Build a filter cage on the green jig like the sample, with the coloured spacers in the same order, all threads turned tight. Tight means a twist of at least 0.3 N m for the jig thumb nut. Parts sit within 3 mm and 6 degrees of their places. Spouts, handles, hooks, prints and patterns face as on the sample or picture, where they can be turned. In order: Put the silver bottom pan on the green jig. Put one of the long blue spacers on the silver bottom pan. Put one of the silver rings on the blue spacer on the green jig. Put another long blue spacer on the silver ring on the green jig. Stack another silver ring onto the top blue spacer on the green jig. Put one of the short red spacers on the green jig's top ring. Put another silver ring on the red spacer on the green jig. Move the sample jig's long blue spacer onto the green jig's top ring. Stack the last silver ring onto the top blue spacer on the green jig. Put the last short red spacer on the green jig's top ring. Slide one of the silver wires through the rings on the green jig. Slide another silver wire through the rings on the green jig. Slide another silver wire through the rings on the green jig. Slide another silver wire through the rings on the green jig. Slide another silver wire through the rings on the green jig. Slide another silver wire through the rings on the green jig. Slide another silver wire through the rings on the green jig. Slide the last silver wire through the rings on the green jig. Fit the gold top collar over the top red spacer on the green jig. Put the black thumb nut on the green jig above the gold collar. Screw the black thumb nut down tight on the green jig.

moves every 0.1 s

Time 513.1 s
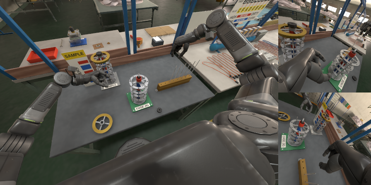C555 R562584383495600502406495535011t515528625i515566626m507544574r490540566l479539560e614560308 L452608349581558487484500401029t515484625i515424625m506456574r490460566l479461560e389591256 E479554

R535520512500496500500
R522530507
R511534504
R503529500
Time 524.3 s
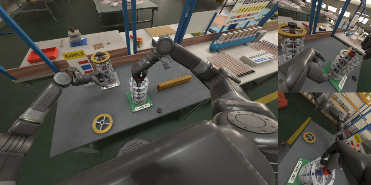C555 R500599340495600498402494481000t515538625i517553626m507544566r490541559l479540553e593576321 L452609349581558487484500401029t515484625i515424625m506456574r490460566l479461560e389591256 E479554

R500527498
R500518499
R500509499
R500503499
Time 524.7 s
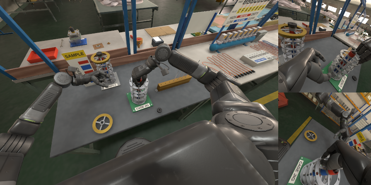C555 R500605340494600499402494481000t515538625i517553626m507544566r490541559l479540553e594579319 L452609349581558487484500401029t515484625i515424625m506456574r490460566l479461560e389591256 E479554

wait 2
R500499499t501503499i500497499
Rt500499500i500499500
R500498499i500501500
Rt500498500i500501500
R500498499t500498500i500502500
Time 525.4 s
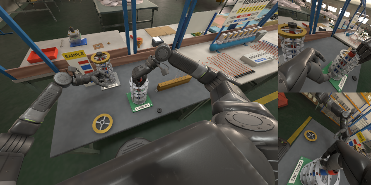C555 R500605340495600499402494481000t515536625i517553626m507544566r490541559l479540553e594579319 L452609349581558487484500401029t515484625i515424625m506456574r490460566l479461560e389591256 E479554

R500497499t500498500i499505500
R500496499t500492499i498514499m500500503r500500502l500500502
R500493499t500492500i497521499m500500505r500498503
R502486500500501500500t500495499i499512498m500500506r501498503
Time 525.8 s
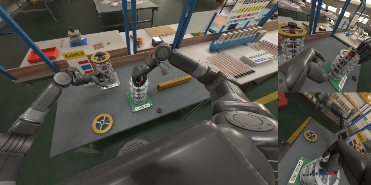C555 R501604340495600499402494481009t515529625i515563626m507544569r490541561l478540555e594578320 L452609349581558487484500401029t515484625i515424625m506456574r490460566l479461560e389591256 E479554

R505477502500502500500i500503499m500500502r500499503l500500502
R512468506500505500500m500500502r500500502
R519464510500509500500m500500502r500500502l500500502
R528465516500512500500i500498500r500500502
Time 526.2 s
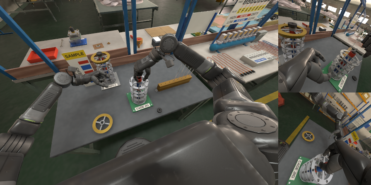C555 R505593343494600499401494488012t515528624i515567625m507543572r490540564l478540557e597573320 L452609349581558487484500401029t515484625i515424625m506456574r490460566l479461560e389591256 E479554

R534469520500513500500m500500502l500500502
R539477524500513499500
R542485526500513499500r500501501
R545493528500512500500l501499501
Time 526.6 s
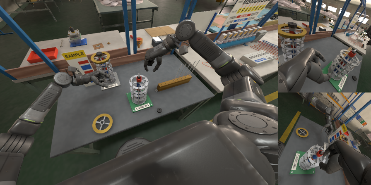C555 R519584352495600500400495505011t515528624i515566625m507543574r490540565l478540559e605567315 L452609349581558487485500401029t515484625i515424625m506456574r490460566l479461560e389591256 E479554

R547497528501511500500
R547499528501511500500
R547499528500511499500e518487483
R547499529500511499500e514488486
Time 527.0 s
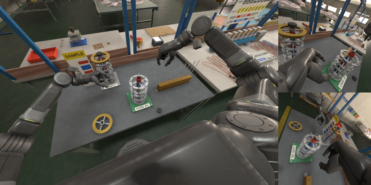C555 R538583364495600501402494520011t515528624i515565625m507543574r490540566l479539559e613562308 L452609349581558487485500401029t515484625i515424625m506456574r490460566l479461560e389591256 E479554

R547498529500511500500e511489489
R546498528500511500500
R546499528500511499500
R545501528501511499500
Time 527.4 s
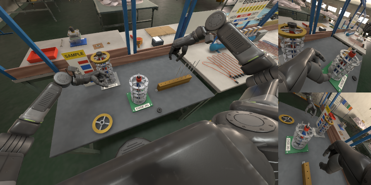C555 R556583375495600501406495535011t515528624i515565625m507543574r490540566l479539559e617558304 L452608349581558487484500401029t515484625i515424625m506456574r490460566l479461560e389591256 E479554

R543505527501511500500
R539514524501510500500
R534523520500510499500
R527530515500509499500
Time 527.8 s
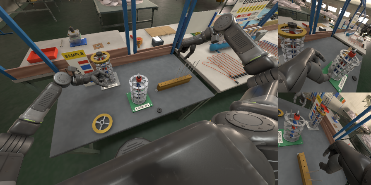C555 R572589386495600502412494548011t515528624i515565625m507543574r490540566l479539559e617559304 L452608349581558487485500401029t515484625i515424625m506456574r490460566l479461560e389591256 E479554

R520532511500508499500
R513525507501506499500
R508516504501504500500
R503507501
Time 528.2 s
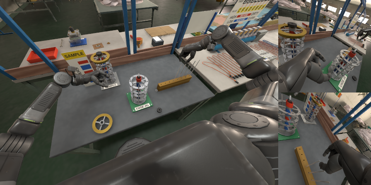C555 R579599389496600503417495555011t515528624i515565625m507543574r490540566l479539559e618561302 L452608349581558487485500401029t515484625i515424625m506456574r490460566l479461560e389591256 E479554

hold
hold
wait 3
R499497499
hold
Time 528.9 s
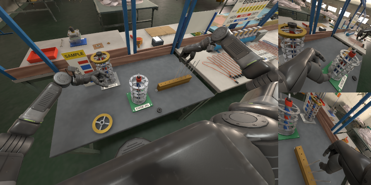C555 R579600390495600503417494555011t515528624i515565625m507543574r490540566l479539559e618561302 L452608349581558487485500401029t515484625i515424625m506456574r490460566l479461560e389591256 E479554

hold
hold
R498507499t500501500i500499500
R497515500500500499500t500504500i500496500
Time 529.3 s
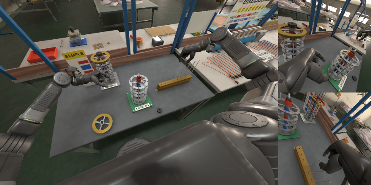C555 R579601390495600503417495555011t515528624i515565625m507543574r490540566l479539559e618561302 L452608349581558487484500401029t515484625i515424625m506456574r490460566l479461560e389591256 E479554

R497519500
R498515500i500496500
R499511499t500503500i500496500
R499507498t500503500i500496500
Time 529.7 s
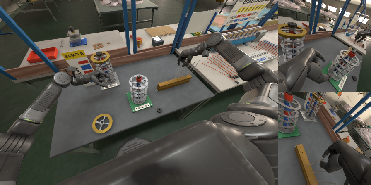C555 R578608390496600503417495555004t515533624i516560625m507543574r490540566l479539559e617563302 L452608349581558487484500401029t515484625i515424625m506456574r490460566l479461560e389591256 E479554

Ri500496500
Rt500503500i501496500
Rt500503500i501496500
Rt500503500i501496500
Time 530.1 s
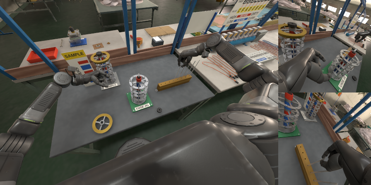C555 R578608390496600503417495555000t515536624i517555625m507543574r490540566l479539559e617563302 L452608349581558487484500401029t515484625i515424625m506456574r490460566l479461560e389591256 E479554

Rt500503500i500496500
Rt500504500i500495500
Rt500503499i500497499
Rt501505498i501495497m500500497r500500497l500500497
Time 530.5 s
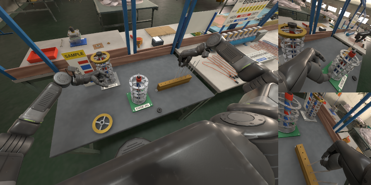C555 R578608390496600503417495555000t515537624i516554626m507543574r490540566l479539559e617563302 L452608349581558487484500401029t515484625i515424625m506456574r490460566l479461560e389591256 E479554

hold
Rt500507498i501493498m500500497r500500497
Rm500500497r500500497l501501498
Rm500500497r500500497l501501498
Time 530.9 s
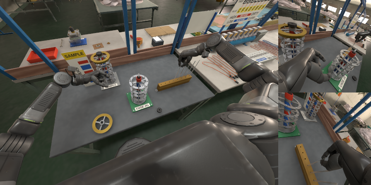C555 R578608390496600503417495555000t515538624i516553626m507544570r490540562l479540556e617563302 L452608349581558487484500401029t515484625i515424625m506456574r490460566l479461560e389591256 E479554

hold
Rt501507499m500500497r500501498l500501498
hold
R499497499
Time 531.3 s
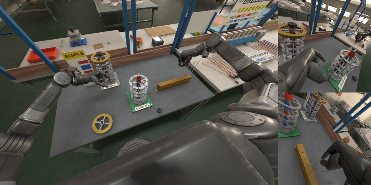C555 R578608390496600503417495555000t514538625i516553626m507544567r490541560l479541554e617563302 L452608349581558487484500401029t515484625i515424625m506456574r490460566l479461560e389591256 E479554

R499496499
R499492499
R499488499
R499482500
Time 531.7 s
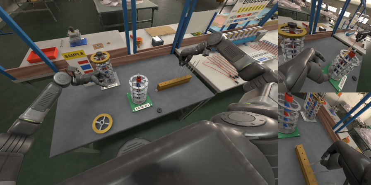C555 R578606390496600503417495555000t514538625i516553626m507544566r490541560l479541554e617563302 L452608349581558487484500401029t515484625i515424625m506456574r490460566l479461560e389591256 E479554

R498477500
R497470499
R495465499
R493460498e497491507
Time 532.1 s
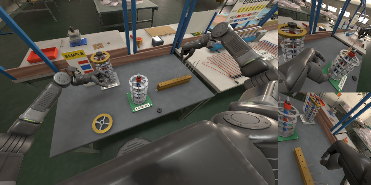C555 R577594390496600503417495555000t514538625i516553626m507544566r490541560l479541554e617561304 L452608349581558487484500401029t515484625i515424625m506456574r490460566l479461560e389591256 E479554

R490458497500499500500e496490508
R486456495500497500500
R481457493500496500500
R475458491500495500500
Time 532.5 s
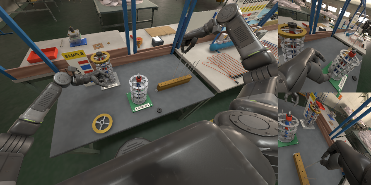C555 R571578389496600503415495552000t514538625i516553626m507544566r490541560l479541554e614558307 L452608349581558487484500401029t515484625i515424625m506456574r490460566l479461560e389591256 E479554

R470460490500495500500t502505498i501495498l500499500
R465462488500494500500m500500501l500499501
R461464487500493500500
R457464486500492500500r500500501
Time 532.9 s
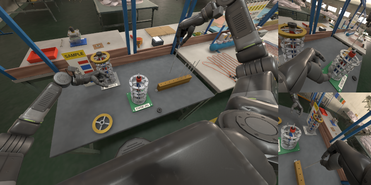C555 R557563385496600503411495545000t515538624i517554626m507544567r490541560l478540554e609556314 L452608349581558487484500401029t515484625i515424625m506456574r490460566l479461560e389591256 E479554

R455465485500491500500
R453465484500491500500
R453466484500491500500
R453466484499491501500
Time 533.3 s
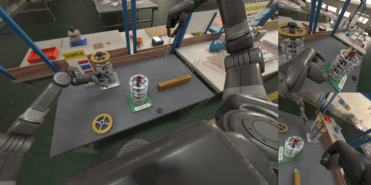C555 R539550379496600502406495533000t515538624i517554626m507544567r490541560l478540555e599553323 L452608349581558487484500401029t515484625i515424625m506456574r490460566l479461560e389591256 E479554

R454468484499491501500
R454470484500492500500e470482518
R453472484500492500500
R453475484500492500500
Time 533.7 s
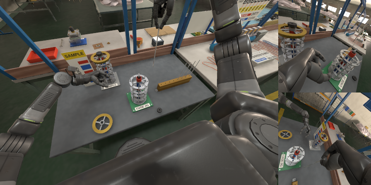C555 R521539373495600501403495522000t515538624i517554626m507544567r490541560l478540555e587547331 L452608349581558487484500401029t515484625i515424625m506456574r490460566l479461560e389591256 E479554

R454479484500492501500
R456486485501493500500
R458491485500494500500
R461498486500494500500
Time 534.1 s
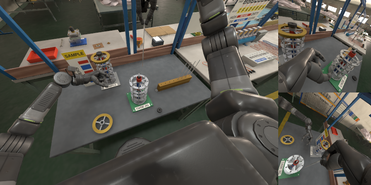C555 R504534368496600500401496513000t515538624i517554626m507544567r490541560l478540555e574543335 L452608349581558487484500401029t515484625i515424625m506456574r490460566l479461560e389591256 E479554

R465505488500495501500
R471513490500496501500
R477517492500497500500
R484520493500498500500
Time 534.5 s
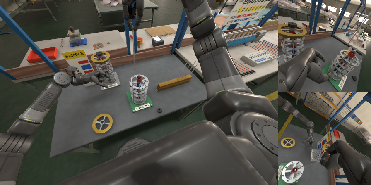C555 R493540365495600500400495508000t515538624i517554626m507544567r490541560l478540555e568545337 L452608349581558487484500401029t515484625i515424625m506456574r490460566l479461560e389591256 E479554

R488522495
R493521496500499501500
R496518498
R499514499
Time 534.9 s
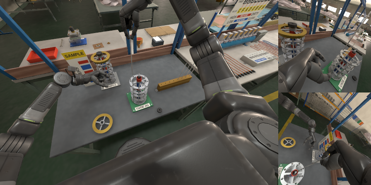C555 R490548364495600500400495507000t515538624i517554626m507544567r490541560l478540555e568551337 L452608349581558487484500401029t515484625i515424625m506456574r490460566l479461560e389591256 E479554

R500510499
R501507498
R501503498
hold
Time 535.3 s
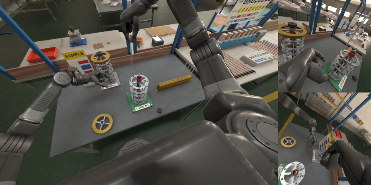C555 R491551364495600500400495507000t515538624i517554626m507544567r490541560l478540555e569553337 L452608349581558487484500401029t515484625i515424625m506456574r490460566l479461560e389591256 E479554

R500499499
hold
hold
hold
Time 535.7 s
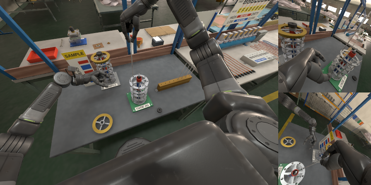C555 R491551364495600500400495507000t515538624i517554626m507544567r490541560l478540555e569553337 L452608349581558487485500401029t515484625i515424625m506456574r490460566l479461560e389591256 E479554

hold
hold
R501499499
hold
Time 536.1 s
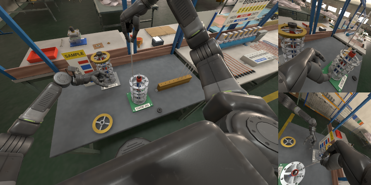C555 R491551364495600500400495507000t515538624i517554626m507544567r490541560l478540555e569553337 L452608349581558487484500401029t515484625i515424625m506456574r490460566l479461560e389591256 E479554

hold
hold
R500499498
hold
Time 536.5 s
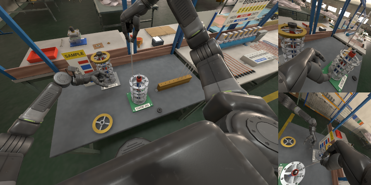C555 R491551364495600500400495507000t515538624i517554626m507544567r490541560l478540555e569553337 L452608349581558487484500401029t515484625i515424625m506456574r490460566l479461560e389591256 E479554

hold
hold
R501500499
R501501499
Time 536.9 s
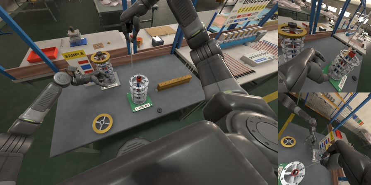C555 R491551364495600500400495507000t515538624i517554626m507544567r490541560l478540555e569553337 L452608349581558487484500401029t515484625i515424625m506456574r490460566l479461560e389591256 E479554

R501502500
R501503500
R501504499
R501504499
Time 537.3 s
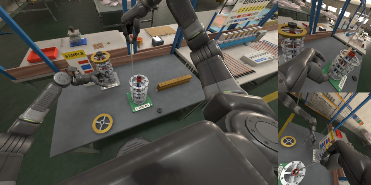C555 R491553364495600500400495507000t515538624i517554626m507544567r490541560l478540555e570554336 L452608349581558487484500401029t515484625i515424625m506456574r490460566l479461560e389591256 E479554

Rt500506498i501495499m500500501
hold
R500499498
hold
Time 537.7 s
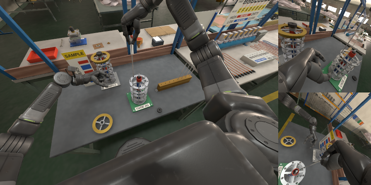C555 R491553364495600500400495507000t515538624i517554626m507544568r490541560l478540555e570555336 L452608349581558487484500401029t515484625i515424625m506456574r490460566l479461560e389591256 E479554

hold
R500503499
R500508499e504502499
R500516498
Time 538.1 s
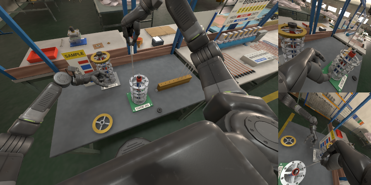C555 R491556364495600500400495507000t515538624i517554626m507544568r490541560l478540555e571555336 L452608349581558487484500401029t515484625i515424625m506456574r490460566l479461560e389591256 E479554

R500522498
R500530498
R500535499
R500537499
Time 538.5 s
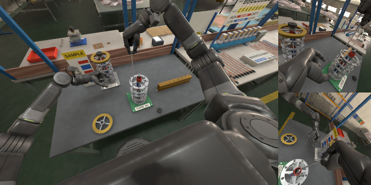C555 R491568364495600500400495507000t515538624i517554626m507544568r490541560l478540555e574561334 L452608349581558487484500401029t515484625i515424625m506456574r490460566l479461560e389591256 E479554

R500537499
R500537499
R501538499
R501538499t502505499
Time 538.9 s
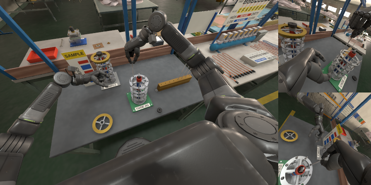C555 R491583364495600500400495507000t515538624i517554626m507544568r490541560l478540555e578570331 L452608349581558487484500401029t515484625i515424625m506456574r490460566l479461560e389591256 E479554

R500538499
R500538499
R500537498
R500532499
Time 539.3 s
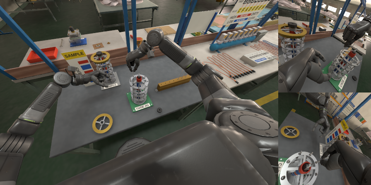C555 R491598364495600500400495507000t515538625i517554626m507544568r490541560l478540555e580577328 L452608349581558487485500401029t515484625i515424625m506456574r490460566l479461560e389591256 E479554

R500526499
R500517499501500499500
R500509499
R500503499
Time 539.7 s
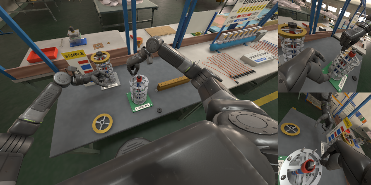C555 R491605364495600500400495507000t515538625i517554626m507544568r490541560l478540555e581580326 L452608349581558487484500401029t515484625i515424625m506456574r490460566l479461560e389591256 E479554

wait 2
Rt501504499i500496499
R500498499t500501500i500499500
R500497499t500499500i500501500
Rt500499500i500501500
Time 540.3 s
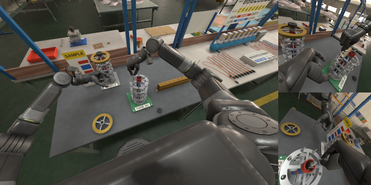C555 R491605364495600501400495507000t515537625i517554626m507544568r490541560l478540555e580580326 L452608349581558487484500401029t515484625i515424625m506456574r490460566l479461560e389591256 E479554

R500497499t500498500i500502500
R500497499t501498500i500505500
R500495498t501495499i499511500m500500501r500500501l500500501
R500493498t500490499i498518498m500500503r500500502l500499502
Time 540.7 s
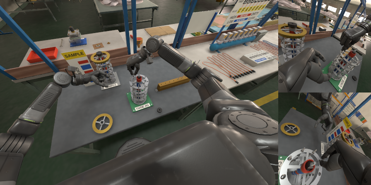C555 R491604364495600500400495507001t515533625i517555627m507544568r490541561l478540555e580580326 L452608349581558487484500401029t515484625i515424625m506456574r490460566l479461560e389591256 E479554

R500483499t499493499i498512498m500500504l500499504e500490504
R501472499t500497500i499505499m500499503r500500502l501499503
R504461500500501500500t500501500m499500502r500500502
R508458501500502500500m499500502l501500502
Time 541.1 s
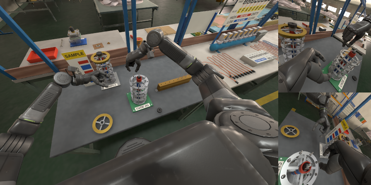C555 R492595364495600501400495507012t515527624i515567625m507543572r490541563l479539558e580575328 L452608349581558487484500401029t515484625i515424625m506456574r490460566l479461560e389591256 E479554

R519462505500504500500r500500502l500500501
R531472508500507500500
R545483512500510500500
R555492515500512500500r500499501
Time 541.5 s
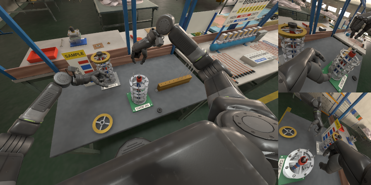C555 R503584367495600501401495516012t515528624i515566625m506543573r490541565l479539559e587570327 L452608349581558487484500401029t515484625i515424625m506456574r490460566l479461560e389591256 E479554

R559498516500513500500
R559499516500514500500
R559499516500514500500
R558499516500514500500
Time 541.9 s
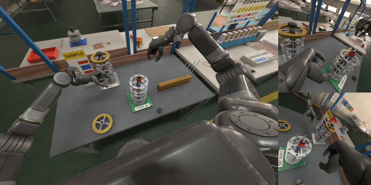C555 R526583374495600502406495533012t515528624i515566625m506543574r490540566l479539559e602567318 L452608349581558487485500401029t515484625i515424625m506456574r490460566l479461560e389591256 E479554

R558499516500514500500
R558498516500514500500e527485477
R558498516500514499500e524484478
R558498516500514499500
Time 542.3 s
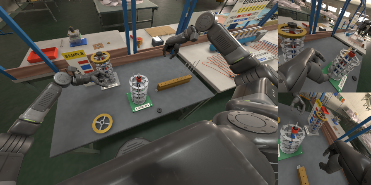C555 R549583381496600502414495551012t515528624i515566625m506543574r490540566l479539559e613562309 L452608349581558487484500401029t515484625i515424625m506456574r490460566l479461560e389591256 E479554

R558499516500513500500
R558499516501513500500
R557499516501513500500
R555501515500513499500
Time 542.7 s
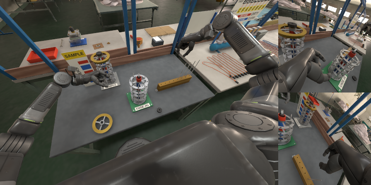C555 R572583388496600504425494565012t515528624i515566625m506543574r490540566l479539559e618557302 L452608349581558487484500401029t515484625i515424625m506456574r490460566l479461560e389591256 E479554

R547510513500511499500
R537520510500509499500
R523530506
R511533502501503500500
